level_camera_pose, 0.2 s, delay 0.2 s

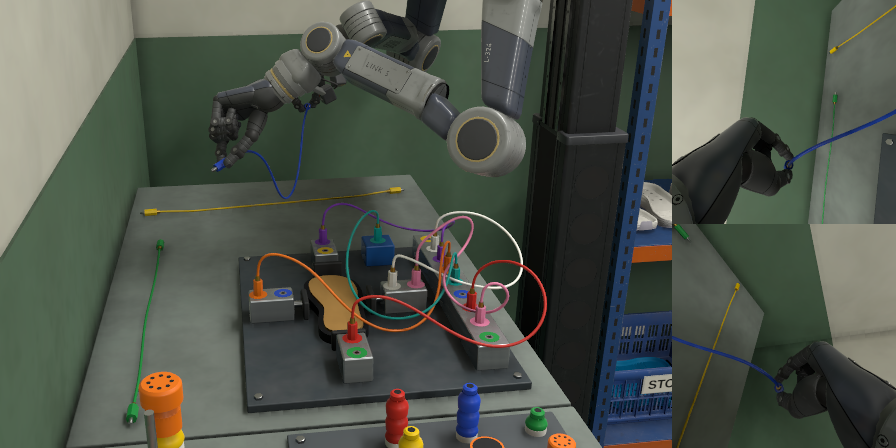R -60 380 1571, 3 84 54, -98 -8 18, 0, tips 9 37 124, 23 56 126, 6 45 62, -10 43 56, -22 41 51. L -179 381 1210, -35 82 -46, 87 9 -49, 0, tips 10 -35 124, 21 -55 126, 6 -45 62, -11 -43 56, -22 -42 51. Base. Camera 593, 0 38 93, 100 0 0
R485595643503584554402492518000t500500500i500500500m500500500r500500500l500500500 L455595553465582454587509451000t500500500i500500500m500500500r500500500l500500500 B500500500

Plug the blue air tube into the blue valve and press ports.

R481592621497594534401493513000t509511497i495488496r500500499 L470592546472593475578507438000t508480493i498519491r501500501
